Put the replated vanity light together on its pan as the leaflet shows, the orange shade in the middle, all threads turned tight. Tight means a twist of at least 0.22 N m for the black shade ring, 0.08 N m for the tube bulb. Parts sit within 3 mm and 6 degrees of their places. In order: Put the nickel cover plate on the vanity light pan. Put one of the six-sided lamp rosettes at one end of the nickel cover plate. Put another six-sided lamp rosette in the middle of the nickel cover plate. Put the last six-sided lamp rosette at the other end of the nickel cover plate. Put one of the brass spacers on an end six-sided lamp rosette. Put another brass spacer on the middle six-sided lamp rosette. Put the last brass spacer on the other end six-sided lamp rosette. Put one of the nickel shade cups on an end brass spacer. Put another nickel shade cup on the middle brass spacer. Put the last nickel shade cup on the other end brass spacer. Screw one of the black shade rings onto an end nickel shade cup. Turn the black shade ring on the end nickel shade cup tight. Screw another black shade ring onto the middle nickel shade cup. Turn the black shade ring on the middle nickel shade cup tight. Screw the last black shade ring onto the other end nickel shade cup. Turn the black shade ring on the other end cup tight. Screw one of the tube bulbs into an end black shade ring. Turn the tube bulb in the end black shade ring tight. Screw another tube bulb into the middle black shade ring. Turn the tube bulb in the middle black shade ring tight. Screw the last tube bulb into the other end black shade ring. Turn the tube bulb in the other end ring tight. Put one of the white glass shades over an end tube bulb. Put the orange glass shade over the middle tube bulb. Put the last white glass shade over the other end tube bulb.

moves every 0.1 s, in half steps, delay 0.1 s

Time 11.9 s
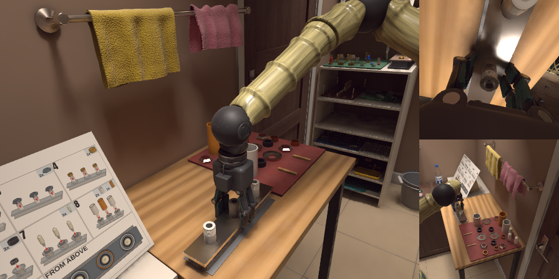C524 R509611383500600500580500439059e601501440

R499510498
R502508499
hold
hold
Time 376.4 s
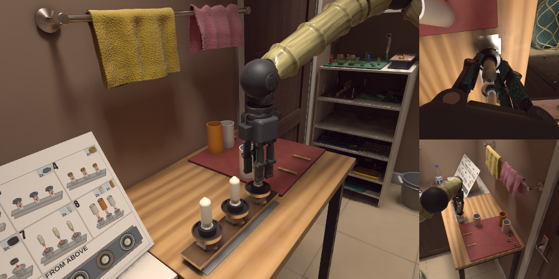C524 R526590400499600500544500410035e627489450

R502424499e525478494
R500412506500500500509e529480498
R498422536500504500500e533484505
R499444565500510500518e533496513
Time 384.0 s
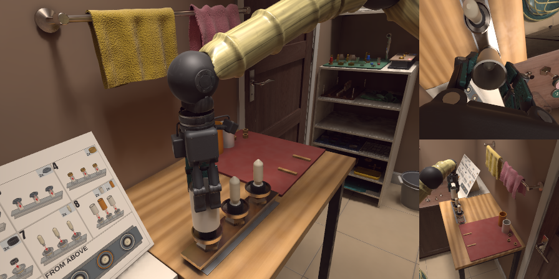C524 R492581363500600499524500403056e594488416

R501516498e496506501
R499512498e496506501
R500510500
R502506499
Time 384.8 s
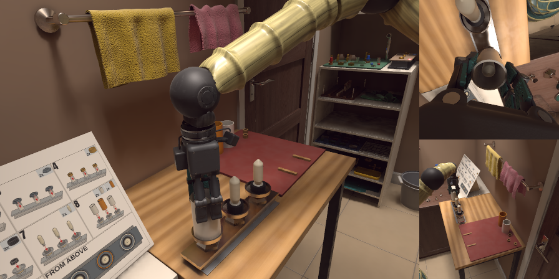C524 R492587363500600499524500403056e593490417

hold
hold
hold
hold
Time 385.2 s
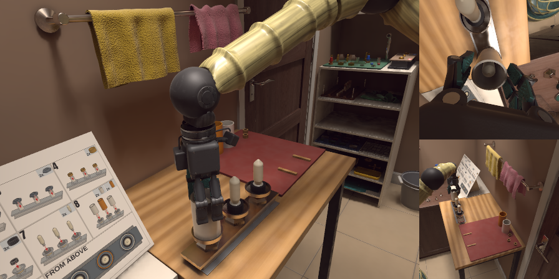C524 R492587363500600499524499403070e593490417

hold
R500474500
R500446500
R501420502e520474496
R500412508e523476501
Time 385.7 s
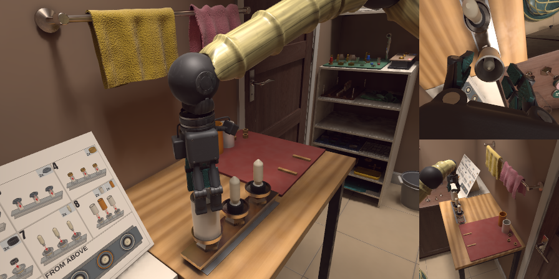C524 R492579363500600499524499403070e594487416

R501422539500498500500e530480516
R506444569e533490534
R507472592500498500500e531502547
R506496603e528512552
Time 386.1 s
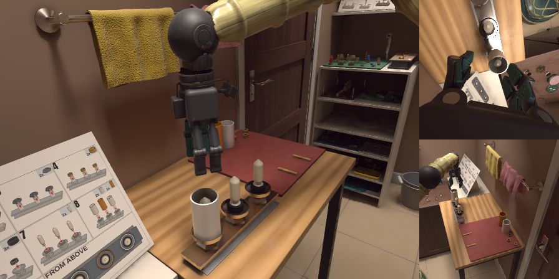C524 R493563374499600499525500403070e601483420

R506508605502498499500e526516553
R508510602502496499500e526518551
R508510602e525518549
R506510603500498500500e524520545
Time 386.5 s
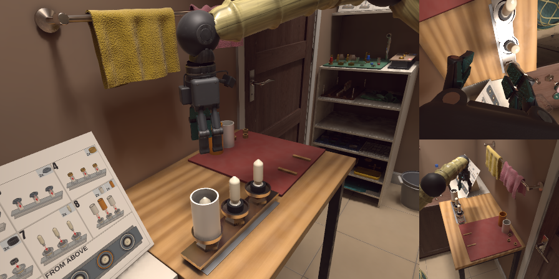C524 R494565396499600500528500404070e607486432

R506510603500498500500e523520543
R508510602502498499500e521522542
R508510602502498499500e520522540
R505510601500498500500e517522537
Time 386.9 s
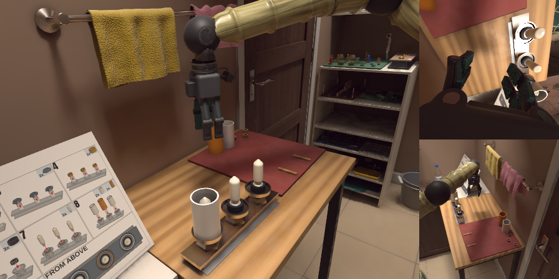C524 R496567420500600500529500404070e612491442

R507510600500496500500e517524535
R508510602e517526535
R508512602502498499500e514526531
R506510603502498499500e511526528
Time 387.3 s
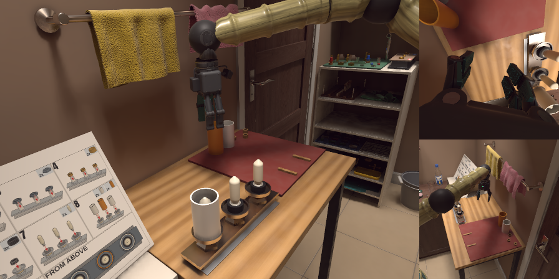C524 R497569442500600499531499405070e616497450

R506510603502498499500e510528526
R507510600e507528523
R507510600502498501500e504526522
R507512598502496499500e501528518
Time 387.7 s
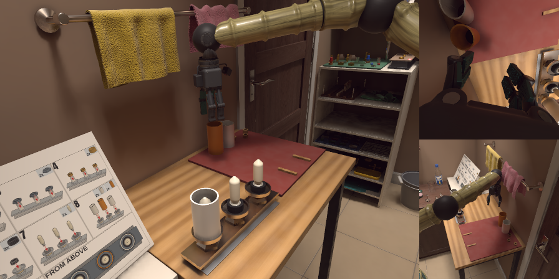C524 R498572465500600500532500405070e618503456

R505518586e497532518
R504530568500498500503e496530516
R501534539e499522511
R502532514502500501500e500514508
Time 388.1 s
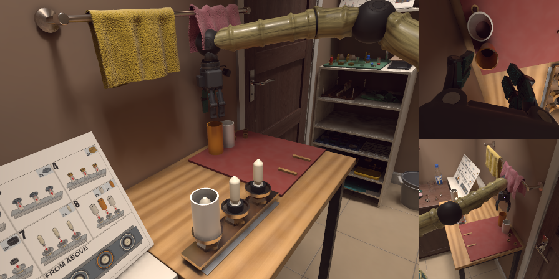C524 R499577483500600499535499406072e617510460

R500520500
hold
hold
hold
hold
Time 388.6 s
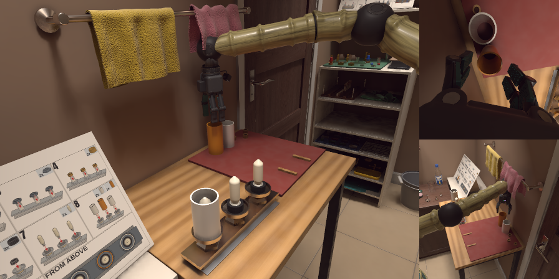C524 R499580484500600500535500406073e618512461

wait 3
R499516498
R499534498
R500544500
R500544500
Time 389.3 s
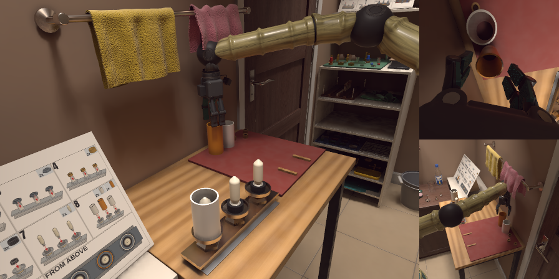C524 R499585483500600500535500406073e617513461

R501538498
R499530498
R500514500
hold
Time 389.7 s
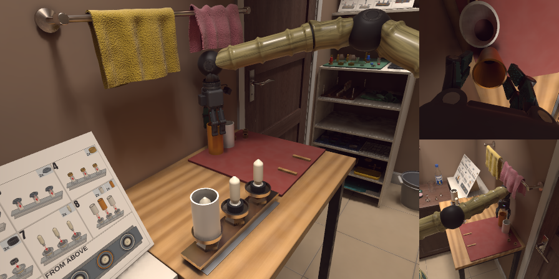C524 R499593483500600500535500406073e617516463

hold
R499498498500500500472
hold
hold
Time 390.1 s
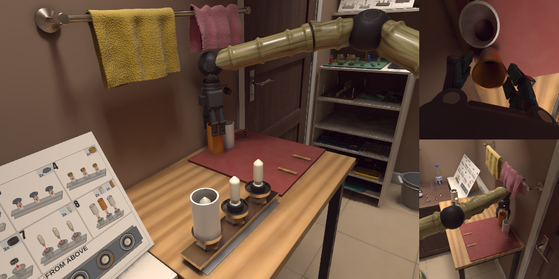C524 R499593483500600500535500406063e617516463

hold
hold
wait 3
R501474496e504494501
R502446487e507480496
